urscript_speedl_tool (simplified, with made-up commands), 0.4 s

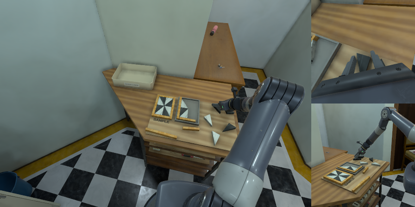R 411 710 611, -28 72 64, 92 0 40, 46. Base. Camera 750, 0 76 65, 100 0 0

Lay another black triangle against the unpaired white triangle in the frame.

speedl(in_tool([0.000, 0.000, 0.000, 0.00, 0.00, 0.00]), a=5)
rq_move(189)
set_base([0.000, 0.000, 0.000])
